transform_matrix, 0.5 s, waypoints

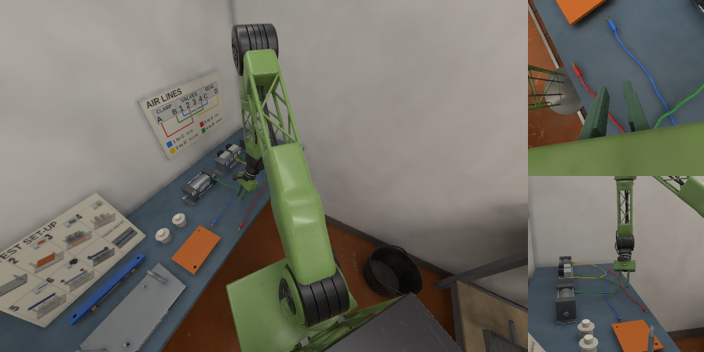R 597 63 87, -18 52 -83, 94 34 1, 24. Base. Head -23 47. Camera 13 163 877, 63 -27 -73, -39 -92 0
matrix: -0.284 0.942 -0.178 0.597 0.785 0.335 0.521 0.063 0.551 0.008 -0.835 0.087; gripper: 0.024
base: 0.000 0.000 0.000
head: -0.403 0.815

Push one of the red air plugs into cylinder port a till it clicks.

matrix: -0.538 0.769 -0.345 0.493 0.650 0.639 0.411 0.078 0.537 -0.003 -0.844 0.039
